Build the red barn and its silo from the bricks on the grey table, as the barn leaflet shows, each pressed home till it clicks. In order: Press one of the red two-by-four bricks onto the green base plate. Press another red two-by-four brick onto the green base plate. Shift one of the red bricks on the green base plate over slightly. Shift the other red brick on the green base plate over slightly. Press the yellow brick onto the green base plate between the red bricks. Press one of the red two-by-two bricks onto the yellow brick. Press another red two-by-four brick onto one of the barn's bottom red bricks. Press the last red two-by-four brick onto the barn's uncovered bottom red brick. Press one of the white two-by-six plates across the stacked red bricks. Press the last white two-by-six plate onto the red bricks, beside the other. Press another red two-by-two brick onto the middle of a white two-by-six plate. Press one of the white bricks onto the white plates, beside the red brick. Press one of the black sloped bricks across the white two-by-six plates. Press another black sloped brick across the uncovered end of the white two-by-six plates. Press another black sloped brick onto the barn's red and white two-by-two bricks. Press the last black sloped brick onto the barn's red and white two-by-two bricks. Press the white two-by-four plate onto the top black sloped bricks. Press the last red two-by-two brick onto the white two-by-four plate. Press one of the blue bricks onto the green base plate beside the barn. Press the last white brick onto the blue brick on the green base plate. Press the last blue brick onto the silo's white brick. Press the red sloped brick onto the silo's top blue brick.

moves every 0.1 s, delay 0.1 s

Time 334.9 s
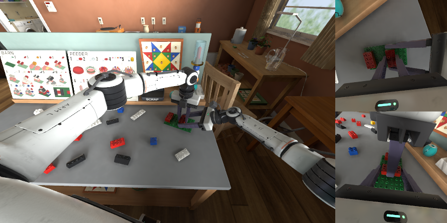C543 R520624362421551534540500592074e592571269 L522621361501600501592500460030e460546318 E517544

L499501501
L500501501
hold
hold
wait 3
L500503502
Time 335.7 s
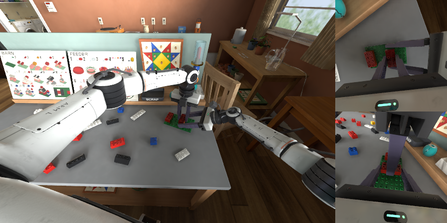C543 R520624362421551534540500592074e592571269 L521621360500600500592500460030e460545318 E517544

hold
hold
hold
R503512497 L500502502
R502506497 L498502503
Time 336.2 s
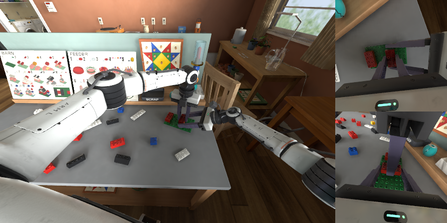C543 R520624362421551534540500592074e592571269 L521621361500600500592500460030e460545318 E517544

R502498497 L496502503
R503490497 L494501503
R511485496 L493503503
R521488490 L493504503
R529489483499500496500 L495504502
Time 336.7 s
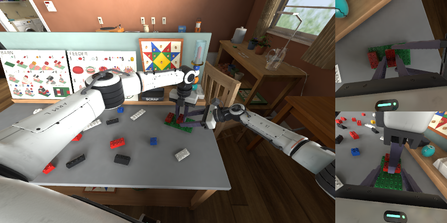C543 R523620359423554534540500592074e597568267 L519622362500600500592500460030e459545318 E517544

R534487478497499492500 L498503501
R538485474495498487500
R542484470493498483500
R545483468492498480500e523456489
R546483468491497479500e517455490
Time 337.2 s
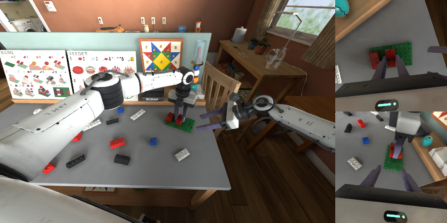C544 R544612346437572528539498592074e613554259 L518623362500600500592500460030e458546318 E517544

R547483468491497479500
R547483467491498479500
R546483468491498479500
R544483469491497480500
R542484471492497481500
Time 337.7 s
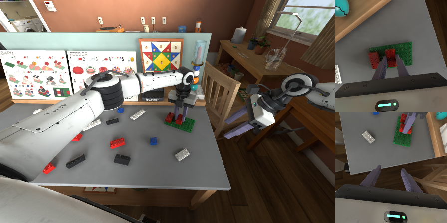C543 R569603328469594513535498594074e621534252 L518623362500600500592500460030e458546318 E517544

R539486473493498482500
R534487477493499485500
R528489481494499487500
R520492486496499490500
R513495490497499493500
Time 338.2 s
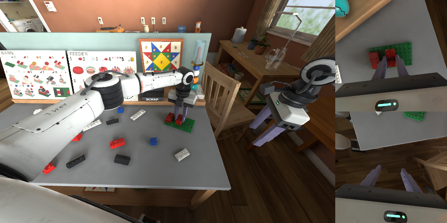C544 R587596316496600502532499595074e623525247 L518623362500600500592500460030e458546318 E517544

R507498495
Re499496500
hold
hold
hold
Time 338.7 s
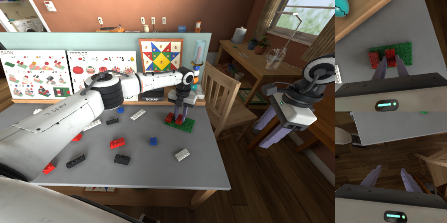C543 R590595314500600500531500595074e623523246 L518623362500600500592500460030e458546318 E517544

hold
L500499500
hold
L500499499
hold
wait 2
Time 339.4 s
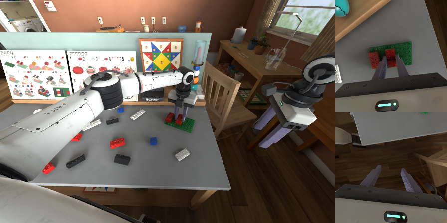C543 R590595314500600500531500595074e622523246 L518623362500600500592500460030e457546318 E517544

L500501499
L501502498
L501503498
L501503499
L500504500
L500505500
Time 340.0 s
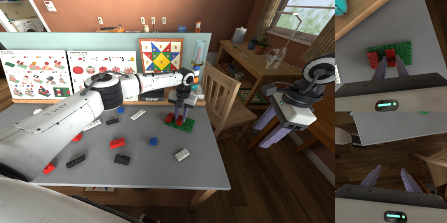C543 R590595314500600500531500595074e622523246 L518624361500600500592500460030e457546318 E517544

L500508500
L500512500
L500517500
L500521500
L499522500
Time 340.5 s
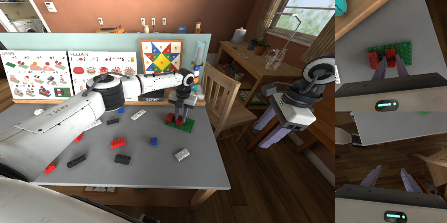C543 R590595314500600501531499595074e623523247 L518625362500600500592500460030e458547319 E517544

R501502503499500500500
hold
hold
L499508499e500499501
L499498499
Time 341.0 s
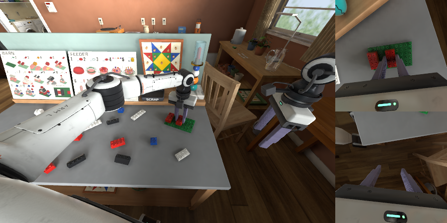C543 R590595314500600500531500595074e622523248 L518625362500600501592500460030e458547319 E517544

L499496498
L500495499
L500498500
L500502501
L500504500
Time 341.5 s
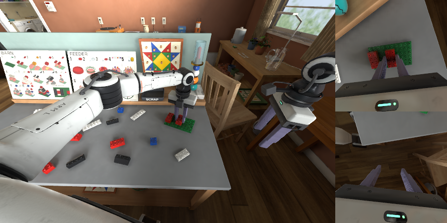C543 R590595314500600500531500595074e622523247 L518624361500600500592500460030e457546318 E517544

L500505500
L500507500
L500509500
L500514500
L500518500
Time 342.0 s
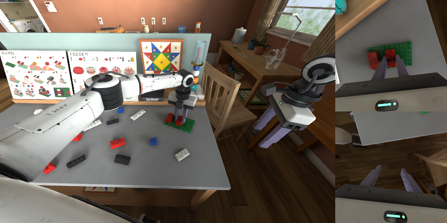C543 R590595314500600500531500595074e622523247 L518625362500600500592500460030e457547318 E517544

hold
L500516500
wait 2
L500508500
L500501500499500500511
L500500500
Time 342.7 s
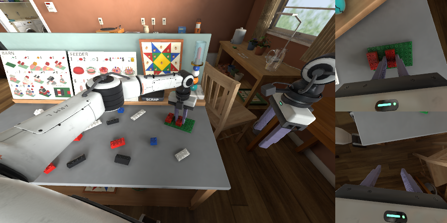C543 R590595314500600500531500595074e622523247 L518626362500600500592500460030e458547318 E517544

R500499500
L500500499
hold
hold
L500497500
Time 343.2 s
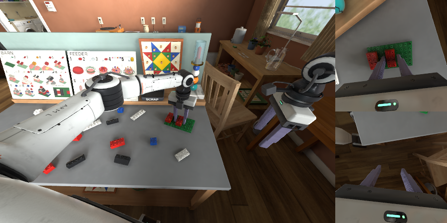C543 R590595314500600500531500595074e622523247 L518626361500600500592500460041e457547318 E517544

L498484500
L491472501500502500500
L463475502501506500500e458483507
L435486503500509500508e434488505
L426494503499510500500e431494499
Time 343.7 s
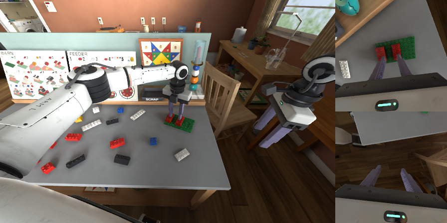C543 R590595314500600500531500595074e622523247 L507616362500600501589500455041e448542320 E517544

L431496503499511500500e439495493
L434497502499510501500
L434498502499510501500
L434499503500510500500
L434499503500509500500
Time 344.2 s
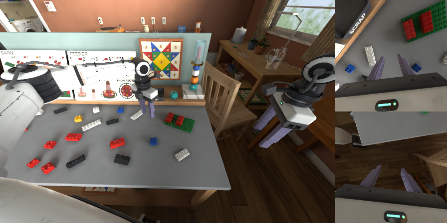C543 R590595314500600500531500595074e622523247 L470614363500600500579500438049e416540315 E517544

L435500503499509501500e461496479
L435500503499510501500
L435500503500510500500
L435501503500509500500
L435501503500509501500
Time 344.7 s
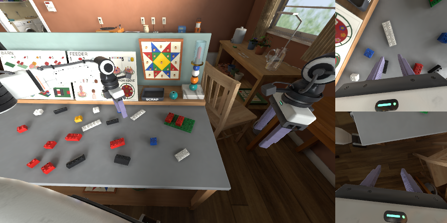C543 R590595314500600500531500595074e622523247 L434614364501600500566499425049e394539303 E517544

L435502503500510501500
L435502503500510501500e483498483
L435502503500510501500e487497486
L435503503500510501500e491499489
L437505503500509500500
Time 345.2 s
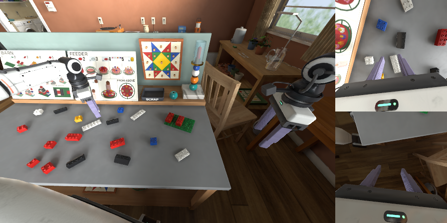C543 R590595314500600500531500595074e622523247 L399615366500600500552499414049e383539294 E517544

L440506503501509500500
L447507503501508501500
L461508502500506501500
L475509502500504501500
L488506502
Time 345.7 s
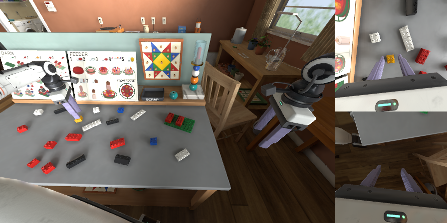C543 R590595314500600500531500595074e622523247 L371619366501600499540499408049e383541293 E517544

L497502501501501501500
hold
hold
L498503498
L496506496500499500500
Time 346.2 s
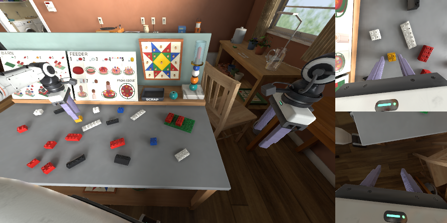C543 R590595314500600500531500595074e622523247 L369620367500600500538500408049e384542294 E517544

L497512497
L499517499
L501515500
L500508501500500500460
L500503500500500500460
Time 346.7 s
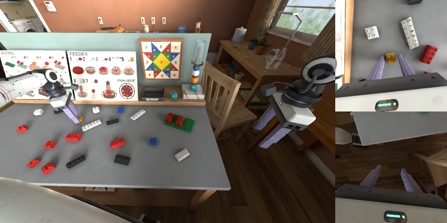C544 R590595314500600500531500595074e622523247 L369627366500600500539500408049e384544293 E517544

L500501500500500500460
hold
L500500500500500500460
L501500500500500500490
L501497500500500500490
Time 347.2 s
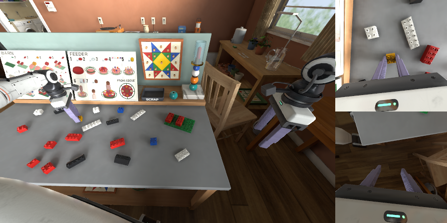C543 R590595314500600500531500595074e622523247 L368627366500600500539500408030e384545294 E517544

L501482500500500500490
L507467500500501500500
L532471500500505500500e493487494
L558483501499510500500e498490498
L568492501499511500500
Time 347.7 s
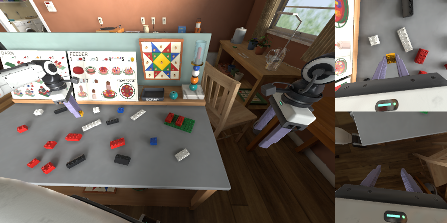C543 R590595314500600500531500595074e622523247 L378616366500600500534501406030e382540291 E517544

L567494501500511500500
L564496500500510499500
L564496500499510499500
L564497500499510499500e517497518
L564497501500511499500
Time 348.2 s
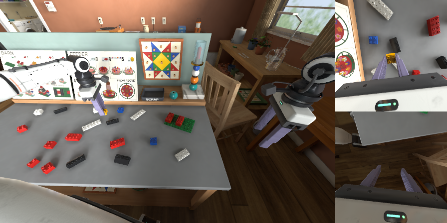C543 R590595314500600500531500595074e622523247 L414613366499600500515500401030e386539296 E517544

L564498501500511499500
L564499501500510500500
L564499501500510500500
Re500500500 L564499500500510499500e535498522
L563499501500510499500e538496521
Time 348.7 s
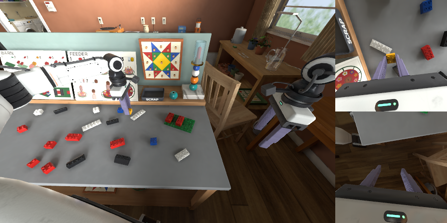C543 R590595314500600500531500595074e622523247 L449612367499600500495500400030e400539308 E517544

L563500501500511500500
L564501501500511500500
L564501501500510499500
L563501501501510499500
L562503501501510500500e555501507
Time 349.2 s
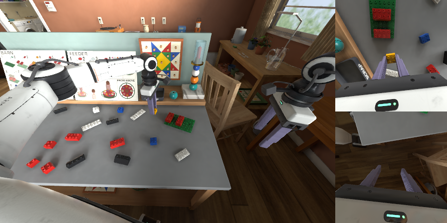C543 R590595314500600500531500595074e622523247 L484612368500600499476499403030e425539318 E517544

L559505501501509500500e556500503
L552506501501509499500
L538508500501507499500
L524508501501504499500
L512507501
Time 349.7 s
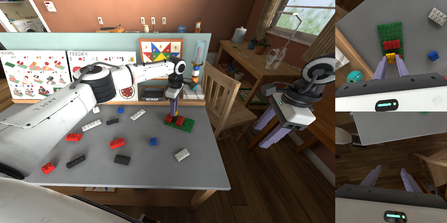C543 R590595314500600500531500595074e622523247 L510616368500600500461500408030e452541319 E517544

L504506501500500500500
L500504500
L499502500
hold
hold
hold
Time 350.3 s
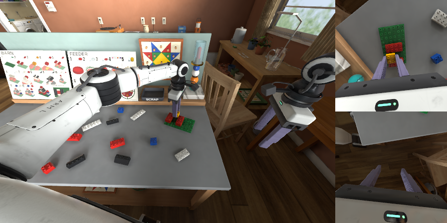C543 R590595314500600500531500595074e622523247 L512618368500600500460500408030e456543318 E517544

L500502500498500496500
L500504501497500493500
L499505501497500494500
L501504500
L501504500500500499500
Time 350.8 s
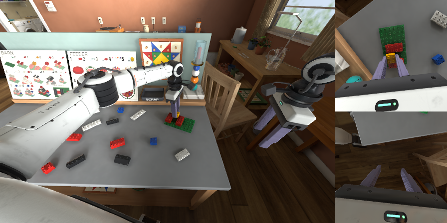C544 R590595314500600500531500595074e622523247 L512620368507600496460499408030e454545319 E517544

L500503500
hold
L499501500
L499502500
L500503500501500502500
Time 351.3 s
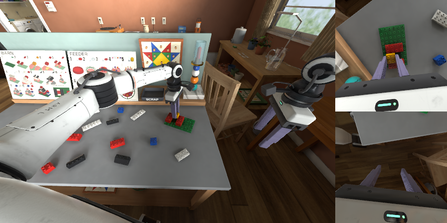C543 R590595314500600500531500595074e622523247 L512621368508600496460500408030e453546319 E517544

L500504500502500505500
L501503500503500507500
L501502500503500505500
hold
hold
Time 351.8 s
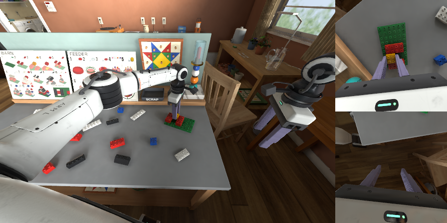C543 R590595314500600500531500595074e622523247 L512622368500600500460500408030e457546318 E517544

hold
L500502500499500500500
L499504500
L500504500
L500503501
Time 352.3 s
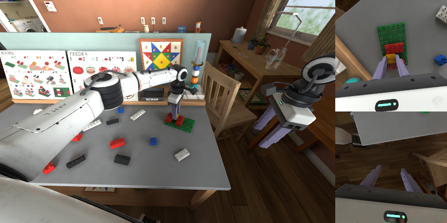C543 R590595314500600500531500595074e622523247 L512624368500600499460500408030e457546318 E517544

L500504500
L500505500
L500506500
L500509500
L500512500
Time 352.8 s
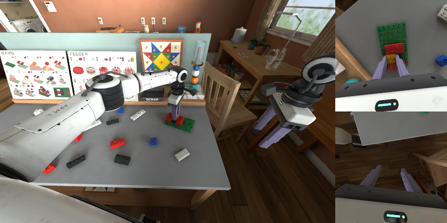C543 R590595314500600500531500595074e622523247 L512625369500600500460500408030e458547318 E517544

L500514500
L500514500
hold
hold
L500507500
L500501500500500500511
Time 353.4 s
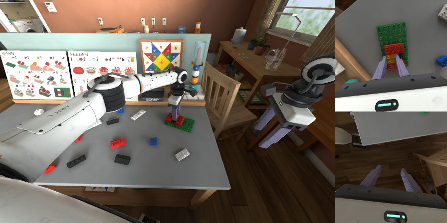C543 R590595314500600500531500595074e622523247 L512626369500600500460500408030e459548318 E517544

L500500500
hold
hold
hold
hold
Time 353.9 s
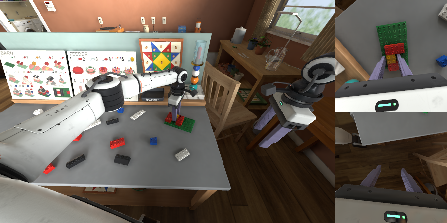C543 R590595314500600500531500595074e622523247 L512625369500600500460500408041e458548318 E517544

L500497500
L498485499
L493473498e487483505
L472477493500498500500e461483507
L450488486500496500500e437489506
L439495483500495500508
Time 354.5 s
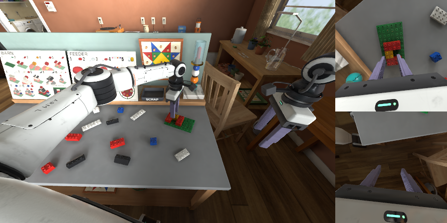C543 R590595314500600500531500595074e622523247 L507617367500600500461500408041e449542320 E517544

L438496482499496500500
L439496482499496500500
L438497482499495500500
L437498482499495500500e444496477
L437499482499496501500e448496473
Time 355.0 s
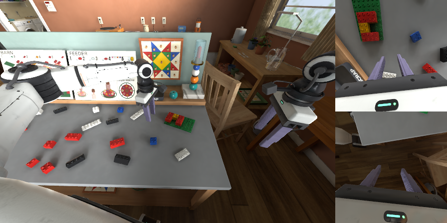C543 R590594314500600500531500595074e622523247 L474614358501600501469501405049e412539314 E517544

L438499482499496501500e452497470
L438500482499495501500e455498466
L438500482499495500500
L439500482499496500500
L439500483499496501500
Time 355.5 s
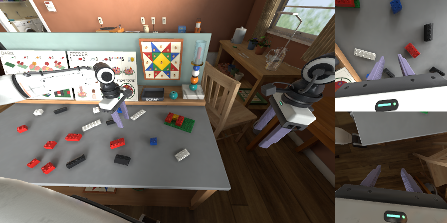C544 R590595314500600500531500595074e622523247 L440614348500600501477501403049e386539296 E517544

L439500483499496501500
L439501482499495500500
L439502482500495500500
L439502483500496501500
L439502483500496501500
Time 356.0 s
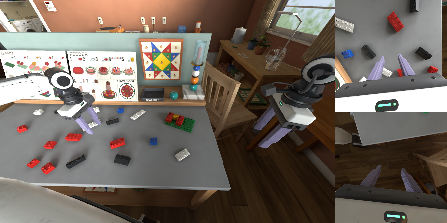C543 R590595314500600500531500595074e622523247 L407615338501600500486500401049e370539273 E517544

L439503483500495500500e490500465
L438504483500495500500e491501469
L441505483500496501500e494501474
L446506485500496501500e496500480
L455507487500497501500e497500487
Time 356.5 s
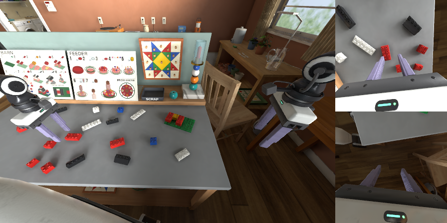C543 R590594314500600500531500595074e622523247 L374616328501600500494500400049e365538254 E517544

L468508491500498501500e498500493
L481507495e499500497
Le499500500
hold
hold
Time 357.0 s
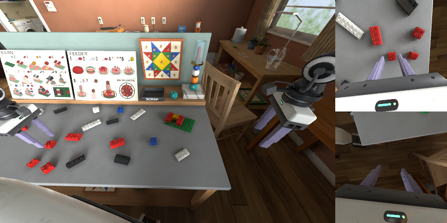C543 R590595314500600500531500595074e622523247 L359619324500600500497500400049e365538250 E517544

L500500500
L499503499500499500500
L498510498500498500500
L498514497
L499514498
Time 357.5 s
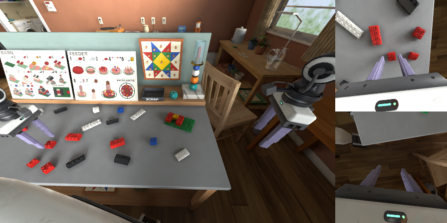C543 R590595314500600500531500595074e622523247 L358621323500600500499500400049e365538250 E517544

L500511500
L500508500
L500505500500500500460
L500502500500500500460
L500500500500500500460
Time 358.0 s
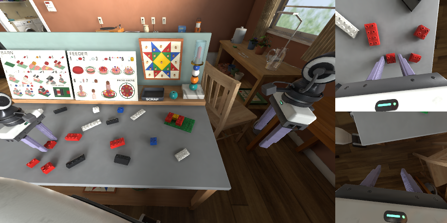C543 R590595314500600500531500595074e622523247 L358627323500600500499500400049e365538251 E517544

hold
hold
L500500500500500500469
hold
hold
L501492500
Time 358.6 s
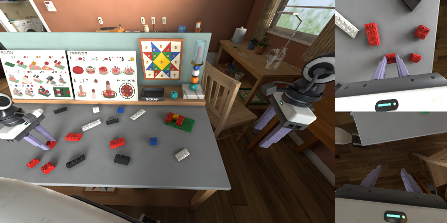C543 R590595314500600500531500595074e622523247 L358627323500600500499500400030e365538251 E517544

L502475500500499500500
L516468505500496500500
L543477513500491500500
L563488519499487500500
L567493519499486500500
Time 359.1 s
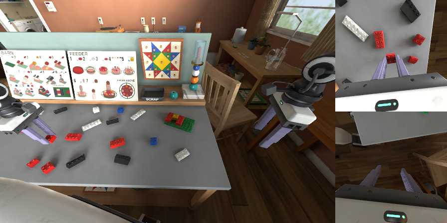C543 R590595314500600500531500595074e622523247 L367616326500600501506501400030e365537251 E517544

L564495518500486499500
L562496518500486499500
L562496518500486499500
L563497518500486499500
Re500500500 L563498518500486499500e520499543
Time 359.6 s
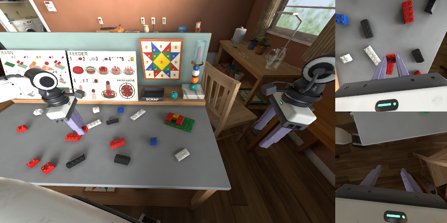C543 R590595314500600500531500595074e622523247 L402613336499600500531500405030e369538269 E517544

L562498518500486499500
L561497519500486500500
L562499517500486500500
L562499518500486499500
L562499518501486499500e540498539
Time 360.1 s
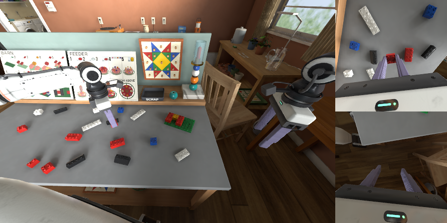C543 R590595314500600500531500595074e622523247 L436612346499600499555500416030e383538293 E517544

L562500518501486499500
L562500518501487500500
L562501518500487500500
L563500518501486499500
L563501518501486499500e558499520
